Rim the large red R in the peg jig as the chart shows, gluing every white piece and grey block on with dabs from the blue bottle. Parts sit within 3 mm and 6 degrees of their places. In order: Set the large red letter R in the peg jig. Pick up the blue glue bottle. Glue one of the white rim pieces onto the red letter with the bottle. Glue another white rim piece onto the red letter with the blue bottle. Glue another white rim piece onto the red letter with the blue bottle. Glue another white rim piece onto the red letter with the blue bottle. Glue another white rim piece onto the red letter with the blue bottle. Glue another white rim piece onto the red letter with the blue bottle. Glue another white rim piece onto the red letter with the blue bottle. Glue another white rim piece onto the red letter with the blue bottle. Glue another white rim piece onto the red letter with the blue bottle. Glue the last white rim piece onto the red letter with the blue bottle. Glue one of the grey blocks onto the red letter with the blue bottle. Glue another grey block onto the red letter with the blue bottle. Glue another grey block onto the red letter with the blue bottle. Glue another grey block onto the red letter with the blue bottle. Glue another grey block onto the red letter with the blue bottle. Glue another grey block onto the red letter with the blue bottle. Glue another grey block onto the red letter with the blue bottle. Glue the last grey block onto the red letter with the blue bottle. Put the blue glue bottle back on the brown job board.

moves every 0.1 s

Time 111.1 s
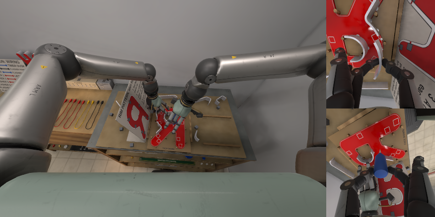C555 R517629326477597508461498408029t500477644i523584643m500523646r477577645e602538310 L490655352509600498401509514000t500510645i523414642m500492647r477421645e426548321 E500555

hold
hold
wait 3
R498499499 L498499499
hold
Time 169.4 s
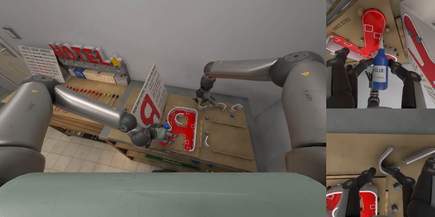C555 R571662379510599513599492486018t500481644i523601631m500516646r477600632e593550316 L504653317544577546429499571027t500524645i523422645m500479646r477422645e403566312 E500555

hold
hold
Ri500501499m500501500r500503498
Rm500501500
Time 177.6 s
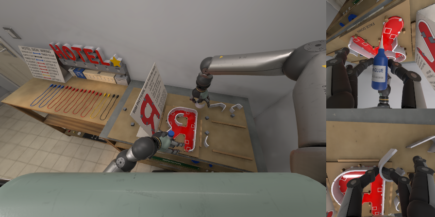C555 R558651368510598514599492487000t500489645i523580645m500507647r477578645e596542315 L509645304545577545429500571027t500523644i523422645m500478647r477422645e421634221 E500555

R453501454500498500500 L521456491496499497500e558509494
R453503453499498500500 L536461486496499497500
R453504454499498500500 L544466484
R451503455 L544469485502500502500
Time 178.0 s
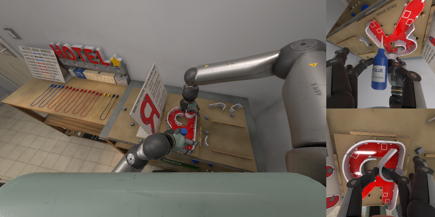C555 R537652348510598514599491489000t500489645i523580645m500507647r477578645e589543318 L525628299547577543428505570027t500523644i523422645m500478647r477422645e436638233 E500555

R451502453500498500500 L539472485504501503500e527497565
R453502453500498500500 L529480487504501503500e526494543
R452502451499498500500 L518487490502501502500e520496521
R452502452 L507494495e510498506
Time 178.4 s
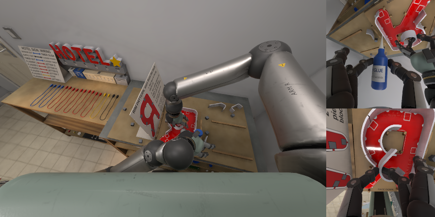C555 R516654328510598514599491492000t500489645i523580645m500507647r477578645e572546322 L536620295544577546429498570027t500523644i523422645m500478647r477422645e445636254 E500555

R452502454500498500500e446498504 Le503500498
R453502456500498501500e441493500
R460502461
R472502470499499500500
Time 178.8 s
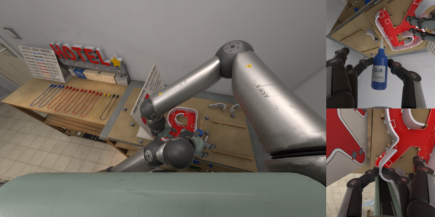C555 R499655311509598515599491494000t500489645i523580645m500507646r477578645e550546323 L537621295544577546429499571027t500523644i523422645m500478647r477422645e447636254 E500555

R484501482
R494499492
R500499498
hold
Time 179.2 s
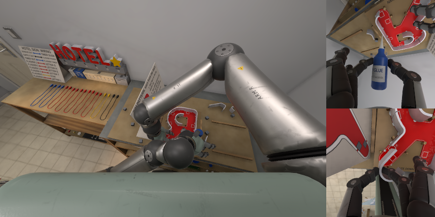C555 R496655308509599514599491495000t500489645i523580645m500507647r477578645e544547322 L536621295544577546429499571027t500523644i523422645m500478647r477422645e446636254 E500555

hold
hold
R500499502500500498500e495495499
R501501505501501497500e491493498 Lt500492498m500514496e501501500
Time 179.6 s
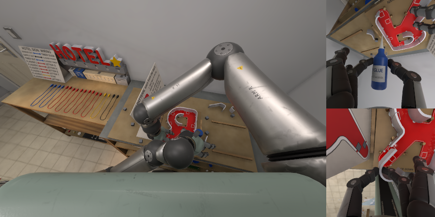C555 R496656309511598514599490495000t500489645i523580645m500507647r477578645e543547322 L536621295544577546429499571027t500523644i523422645m500478647r477422645e446636254 E500555

R501507505e492500498
R501514501
R501516500
R502516500
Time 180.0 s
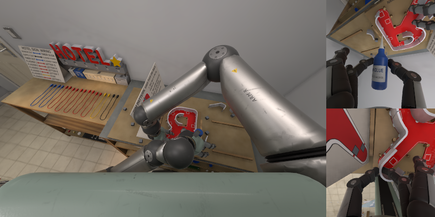C555 R496661310512598515599489494000t500489645i523580645m500507647r477578645e541548322 L536621295544577546429499571027t500524644i523422645m500479647r477422645e447636254 E500555

R502514500
R501513499
R500511499
R500508499
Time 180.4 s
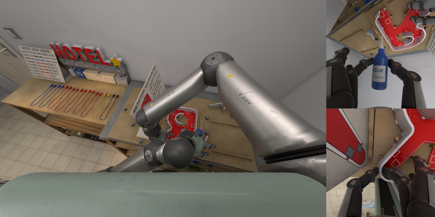C555 R497667310512598515599489494000t500489645i523580645m500507646r477578645e541553321 L536621295544577546429499571027t500524644i523422645m500479647r477422645e447636254 E500555

R500504499
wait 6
R501500499
hold
hold
R501501499t500503499m500495498
Rt500501500m500499500
Rt500499500m500501500
Rt500499500
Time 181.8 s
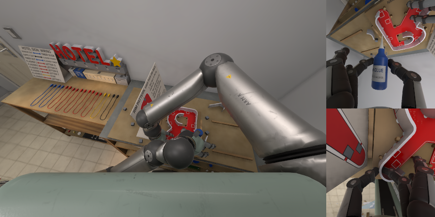C555 R497668310512598515599489494002t500488645i523580645m500508647r477578645e541554321 L536621295544577546429499571027t500524644i523422645m500479647r477422645e447636254 E500555

Rt500499500m500501500
Rt500499500m500501500
Rt500495500i500501499m500505500r500502499
R500496499t500491500i500511493m500508500r500512494
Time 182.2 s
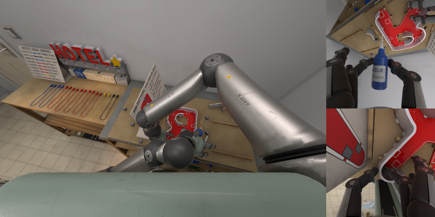C555 R497668310512598515599489494008t500485645i523581644m500511647r477579644e540554321 L536621295544577546429499571027t500524644i523422645m500479647r477422645e446636254 E500555

R500484499t500492500i500513492r500517491
R502472501t500497500i500513491m500505500r500516490
R512467508500504500500t500501500i500512491r500512491
R526467516500509500500i500510492r500509493
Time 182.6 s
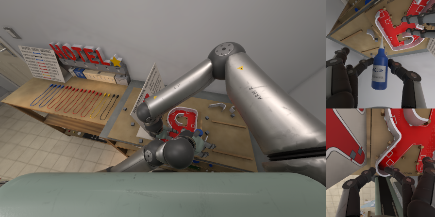C555 R501656313513598514599489490019t500480645i523597634m500516647r477597634e545547322 L536620295544577546429499571027t500524644i523422645m500479647r477422645e447636255 E500555

R541480526499514501500i500506495r500507495
R552495534499517502500i500504497
R558503537499519501500r500501499
R558505537500519501500e556497493 L501501500500499500500
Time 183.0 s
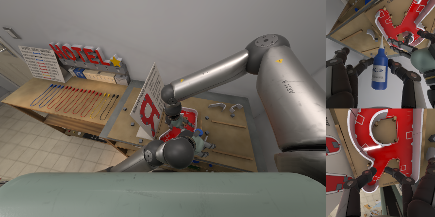C555 R523654327513599509593491464018t500481645i523602629m500517647r477601631e568542322 L536621295544577546429499570027t500524644i523422645m500479647r477422645e446636254 E500555

R558505537500519501500r500502498e550498490 L501509507500495501500e496498509
R557504537500519500500 L501519516500491501500
R558505538500520500500 L503531528499485500500
R556506537500519500500 L504542537499481500500
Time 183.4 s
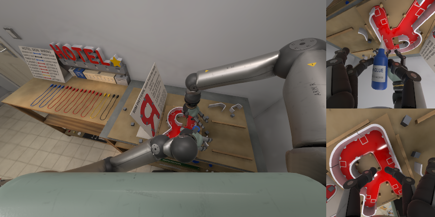C555 R548657344514599505579492439018t500481645i523602629m500517647r477601631e589543318 L538632305535578552418499557027t500524644i523422645m500479647r477422645e442634264 E500555

R557505538500519500500r500503497e531512488 L504547540500480500500
R556505536500519500500e526515489 L503546535501482500500
R557505535501520499500 L501539522501488499500
R556504536501520499500 L499529508501495499500
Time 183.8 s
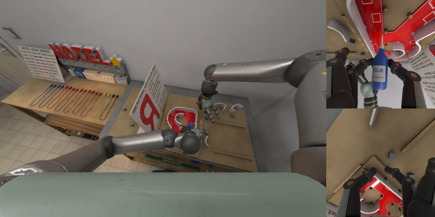C555 R573659359515599500557492418018t500481645i523602629m500517647r477601631e600547312 L539650317522578559407498537027t500524644i523422645m500479647r477422645e438624283 E500555

R554503535501519499500 L498514500
R554504535501519499500 L498504498500500500500
R551504534501518498500
R549504531500517498500
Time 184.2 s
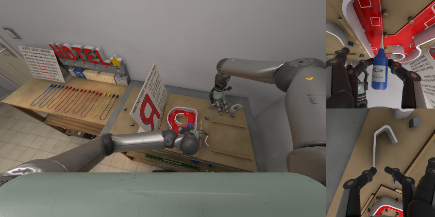C555 R597661375516599496532491406018t500481645i523602629m500517647r477601631e598553314 L539653318522577559407498537027t500524644i523422645m500479647r477422645e437622286 E500555

R538503525500513499500
R528501519501510499500
R516499511502506499500
R506498503501503499500e481516504
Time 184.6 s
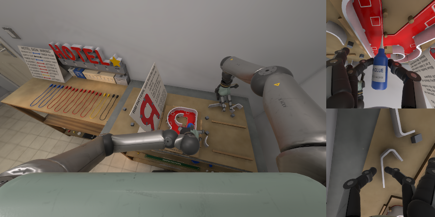C555 R608662382516599494520491402018t500481645i523602629m500517647r477601631e586562318 L539653317522577559407498537027t500524644i523422645m500479647r477422645e437622285 E500555

hold
R499499497
hold
hold
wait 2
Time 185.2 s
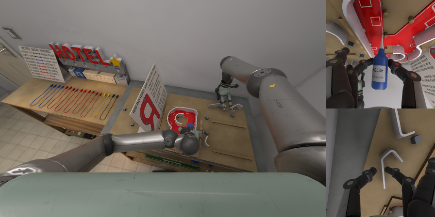C555 R609662383516599494519491402018t500481645i523602629m500517647r477601631e584564318 L539653318522577559407498537027t500524644i523422645m500479647r477422645e437622286 E500555

hold
R498497496 L498499499
R497497496
hold
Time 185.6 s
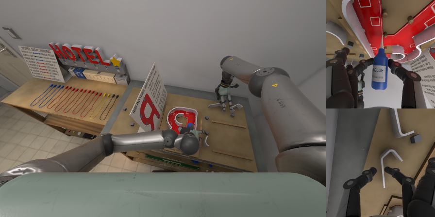C555 R608662383516599494519491402018t500481645i523602629m500517647r477601631e585563318 L539653318522577559407498537027t500524644i523422645m500479647r477422645e437622286 E500555

hold
R499498497
hold
R499500496t500499500m500501500 L499503499
R499503494 L500509498
R500506493501500499500 L500512498
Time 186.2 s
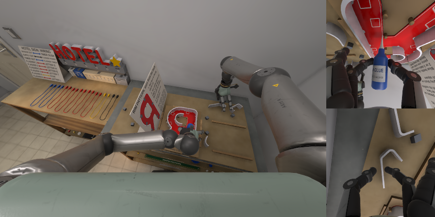C555 R608663382516599494519491402019t500481645i523602629m500517647r477601631e586563318 L539655317522577559407498537027t500524644i523422645m500479647r477422645e437621287 E500555

R500509494 L499510499
R499511495 L499502499t500493498m500514495
R498510496 L499491499
R498508497 L499482499
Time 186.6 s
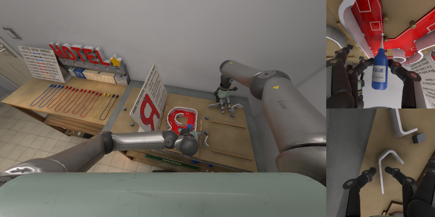C555 R608668381517598495519492402020t500481645i523602629m500518647r477601631e587566317 L539656317522577559407498537027t500524644i523422645m500479647r477422645e437621287 E500555

R499506497 L499475498
R499503497 L494473501500500499500
L486475507
L479487511500499499500
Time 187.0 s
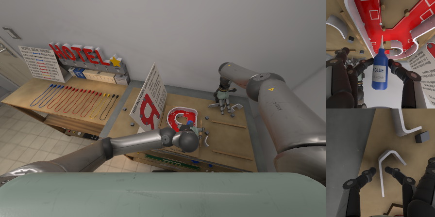C555 R608670381517598495519492402020t500481645i523602629m500518647r477601631e585568317 L536645319523577559407499537027t500524644i523422645m500479647r477422645e436625281 E500555

R498499498 L475505513500499498500
L479519510
L489525505
L497521501
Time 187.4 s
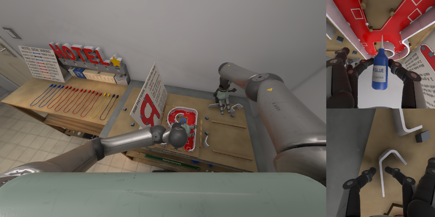C555 R609670381517598495519492402020t500481645i523602629m500518647r477601631e585568317 L529651323524577559407501537027t500524644i523422645m500479647r477422645e427623282 E500555

L500510499
L500502498
hold
hold
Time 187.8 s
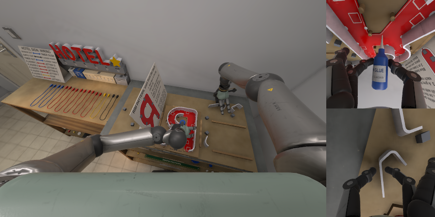C555 R608670381517598495519492402020t500481645i523602629m500518647r477601631e585568317 L529654324524577559407501537027t500524644i523422645m500479647r477422645e426622284 E500555

hold
R499498497
hold
hold
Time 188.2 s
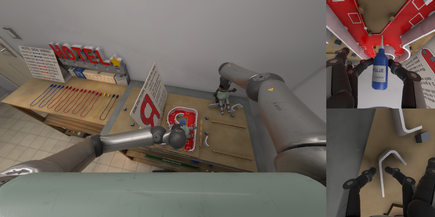C555 R609670381517598495519492402020t500481645i523602629m500518647r477601631e585568317 L529654324524577559407501537027t500524644i523422645m500479647r477422645e426622284 E500555

hold
Rt500502500m500498500r500502498 L499502499
Rt500505500m500495500 L499505500
Rt500505500m500495500 L499507500
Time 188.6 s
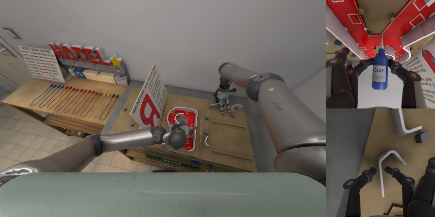C555 R609670381517598495519492402017t500482645i523602629m500516647r477600631e585568317 L529656324524577559407501537027t500524644i523422645m500479647r477422645e426621285 E500555

Rt500505500m500494500 L499506499
Rt500505500m500494500 L499497499
Rt500505500m500494500 L498488498
Rt500505500m500494500 L495483494
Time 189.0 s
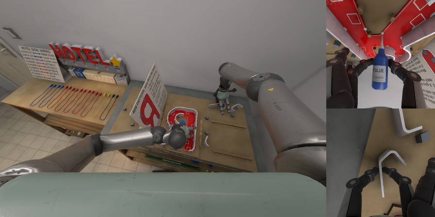C555 R609670381517598495519492402004t500488645i523602629m500509647r477600632e585568317 L529655324524577559407501537027t500524644i523422645m500479647r477422645e426622284 E500555

Rt500505500m500495500 L489483490
Rt500503499m500495498r500502498 L478489482
Rt500505497i500495504m500490495r500499500 L470497476
Rt500506496i500494505m500489494r500496503 L474506479
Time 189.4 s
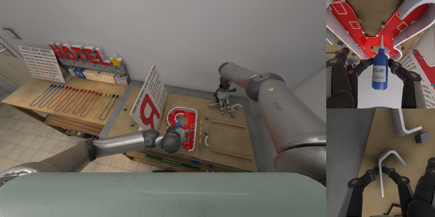C555 R609670381517598495519492402001t500489645i523601630m500508647r477599633e585568317 L520651317524577559407501537027t500524644i523422645m500479647r477422645e418622280 E500555

Rt500508497i500494505m500488495r500494505 L485512488
Rt500508497i500494505r500495504 L494510495
Ri500494505r500497502
Ri500493505r500497502
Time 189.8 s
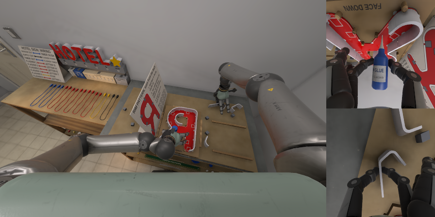C555 R609670381517598495519492402000t500489645i523594636m500507647r477591639e585568317 L517654314524577559407501537027t500524644i523422645m500479647r477422645e414618284 E500555

Ri500493504
Ri500496503r500498501
Ri500495503r500498501
R499497498i500495503r500497502 L499500499
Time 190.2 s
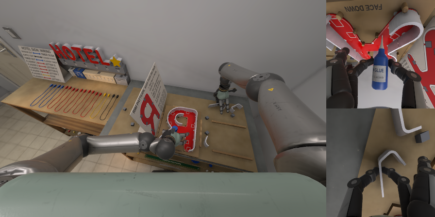C555 R609670381517598495519492402000t500489645i523588641m500507647r477588640e585568317 L517654314524577559407501537027t500524644i523422645m500479647r477422645e414619283 E500555

R499486498i500498501r500496502 L499503498
R499473498i500498501 L499506498
R498461496 L499507498
R494457492500499500500i500498501r500497501 L499506498
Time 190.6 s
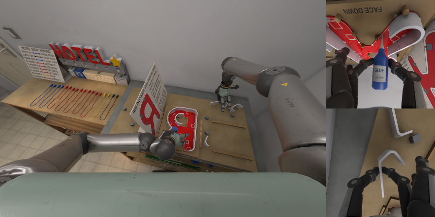C555 R608660381517598495519492402000t500489645i523584643m500507647r477584643e592559316 L517657314524577559407501537027t500524644i523422645m500479647r477422645e414617286 E500555

R480466482500496500500 L499497498
R463478472500494500500i500498501r500496502 L500487498
R452489465500492500500i500498501r500496502 L500477498
R448497461499491501500 L502469497
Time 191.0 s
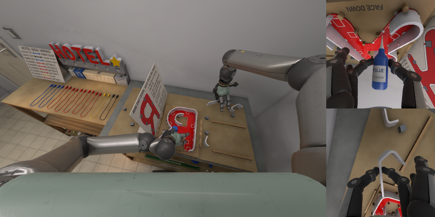C555 R595650371517598497527493404000t500489645i523582643m500507647r477580644e604549311 L517652314524577559407501537027t500524644i523422645m500479647r477422645e414620281 E500555

R446502460499491501500e502491498 L515466493
R447503460500492500500e494489503 L531468488
R448503461500492500500e489495506 L548480483
R448504460499491501500e487501508 L559493479e563496518
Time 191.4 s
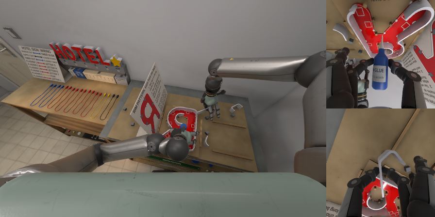C555 R572651354518598500539493408000t500489645i523582644m500507647r477578645e604545311 L530640309524577559407501537027t500524644i523422645m500479647r477422645e433627278 E500555

R447504460499491501500 L563500477e563490516
R446503460499491501500 L561501477
R446502460500491500500e468498515 L547501481
R446502460500491500500e462495516 L530500487
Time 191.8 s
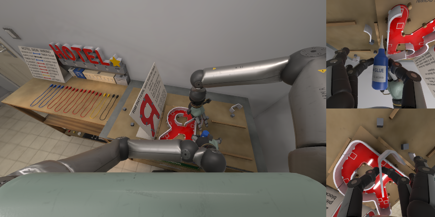C555 R548654337517599501551492415000t500489645i523582644m500507647r477578645e593546316 L554640300523577559407500536027t500524644i523422645m500479647r477422645e457623282 E500555

R445502460499491500500e459501515 L514499493
R449502463499492500500e459504513 L503499497e504498500
R461502471500494500500e463499509 L499500499500500500500e499497501
R474501480500496500500e472492506
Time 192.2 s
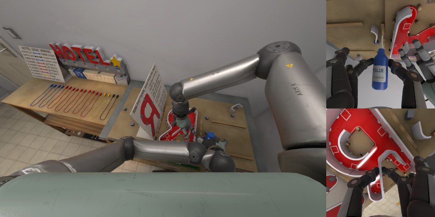C555 R529655323517598503561492421000t500489645i523582644m500507647r477578645e576546321 L559641299524577559407501536027t500524644i523422645m500479647r477422645e462622282 E500555

R487501489e485494503
R496499496e497497501
Re501500500
L499499499
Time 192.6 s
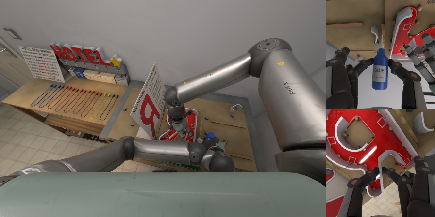C555 R525656320517599503562492422000t500489645i523582644m500507647r477578645e571545322 L559641299523577559407500536027t500524644i523422645m500479647r477422645e462622283 E500555

hold
hold
hold
hold
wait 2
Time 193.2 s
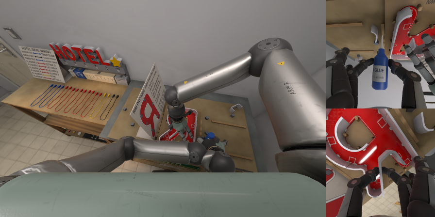C555 R525655320517599503562492422000t500489645i523582644m500507647r477578645e571544322 L559641299523577559407501536027t500524644i523422645m500479647r477422645e462622283 E500555

R499500500
R499501501
hold
hold
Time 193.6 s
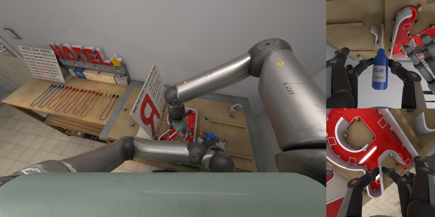C555 R525656320517599503562492422000t500489645i523582644m500507647r477578645e571545322 L559641299523577559407501536027t500524644i523422645m500479647r477422645e462622282 E500555

R500499497499500499500
R500500495497500498500
R499507496498500498500
R499514498
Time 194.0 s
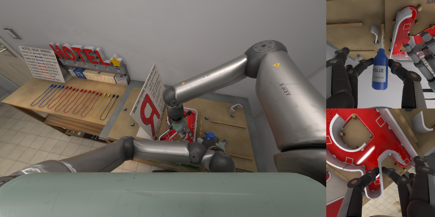C555 R526658319519598501562488422000t500489645i523582644m500507647r477578645e570546323 L559641299523577559407500536027t500524644i523422645m500479647r477422645e462622283 E500555

R499516498
R498514498
R498513498
R498513497
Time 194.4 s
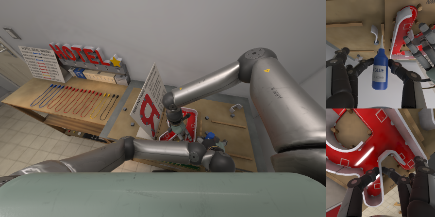C555 R525665319519598500562488422000t500489645i523582644m500507647r477578645e568551323 L559641299523577559407501536027t500524644i523422645m500479647r477422645e462622282 E500555

R499510499
R499507499
R499504499
hold
hold
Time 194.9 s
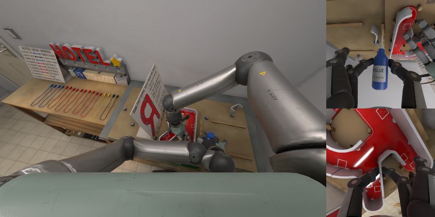C555 R525668319519598501562488422000t500490645i523582644m500507647r477578645e567554323 L559641299523577559407501536027t500524644i523422645m500479647r477422645e462622283 E500555

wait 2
R500501499t500503499m500494497
Rt500499500m500499500
Rm500501500
R499501499t500499500
Rt500499500m500501500
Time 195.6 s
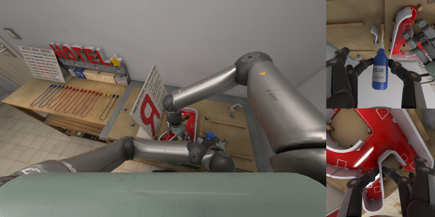C555 R525668319519598501562488422003t500488645i523582644m500509648r477578645e567554323 L559641299523577559407501536027t500524644i523422645m500479647r477422645e462622283 E500555

Rt500499500m500501500
Rt500495500i500501499m500505500r500502499
R500496499t500492500i500511493m500509499r500513493
R500486499t500493500i500513492m500507499r500516490
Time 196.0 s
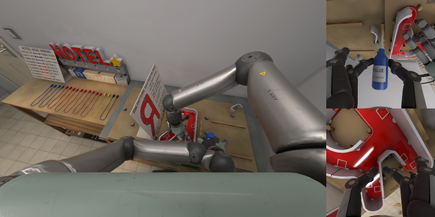C555 R525667319519598501562488422014t500483645i523587641m500515647r477585642e568554323 L559641299523577559407501536027t500524644i523422645m500479647r477422645e462622282 E500555

R500475500499499500500t500497500i500513491r500517489
R504466506498493501500i500512491r500513491
R509463515497486503500r500509493e522468495
R516472526495476505500i500506495r500505496e529471492
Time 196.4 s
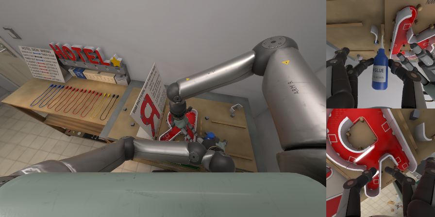C555 R528653324516599500573488433019t500481645i523600631m500517647r477600631e574543322 L559641299523577559407501536027t500524644i523422645m500479647r477422645e462622283 E500555

R520484533493469507500e530481491 L499499499500501500500
R517492529494472506500 L494500501500506500500
R511496520497481505500i500501499r500500499 L487502503499512499500
R504499509499490502500 L477504505499521497500
